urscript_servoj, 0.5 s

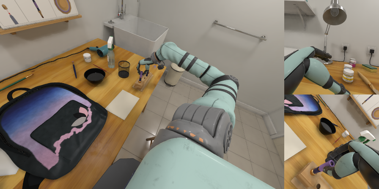R joints -27 76 41 106 113 -68 1, 389 -524 133, 1 2 -100, 97 26 1, 7, tips 13 30 104, 20 50 105, 5 49 105. L joints -48 52 24 124 46 16 58, 341 449 119, 74 -52 -43, -67 -62 -41, 81, tips 13 10 103, 18 -89 104, 3 -89 105. Torso joints 171. Base. Head -55 43. Camera 150 -68 533, 26 -60 -76, -80 -57 18
servoj([-0.4790, 1.3228, 0.7090, 1.8573, 1.9774, -1.1801, 0.0102]) # right
rq_move(232) # right
set_thumb([0.013, 0.030, 0.104]) # right
set_index([0.020, 0.050, 0.105]) # right
set_middle([0.005, 0.049, 0.105]) # right
servoj([-0.8301, 0.9085, 0.4263, 2.1718, 0.8086, 0.2785, 1.0060]) # left
rq_move(0) # left
set_thumb([0.013, 0.010, 0.103]) # left
set_index([0.018, -0.089, 0.104]) # left
set_middle([0.003, -0.089, 0.105]) # left
set_torso([0.171])
set_base([0.000, 0.000, 0.0000])
set_head([-0.9605, 0.7488])

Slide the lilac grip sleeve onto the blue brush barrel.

servoj([-0.4614, 1.3101, 0.6675, 1.8505, 1.9535, -1.1553, -0.0091]) # right
rq_move(255) # right
set_thumb([0.013, 0.043, 0.099]) # right
set_index([0.019, 0.043, 0.103]) # right
set_middle([0.005, 0.042, 0.102]) # right
servoj([-0.8290, 0.9075, 0.4266, 2.1729, 0.8095, 0.2758, 1.0055]) # left
set_head([-0.9593, 0.7485])
